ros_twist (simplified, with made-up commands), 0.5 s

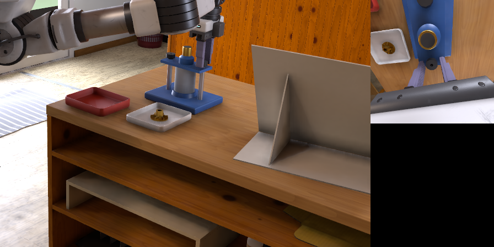R 777 94 133, -1 1 -100, 82 57 0, 35. Base. Camera -37 -1320 608, 44 81 -38, 89 -45 7

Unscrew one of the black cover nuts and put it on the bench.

twist: {linear: {x: -0.001, y: -0.001, z: 0.001}, angular: {x: -0.01, y: 0.00, z: -0.10}}
gripper: {position: 0.013}
cmd_vel: {linear: {x: 0.000, y: 0.000}, angular: {z: 0.000}}
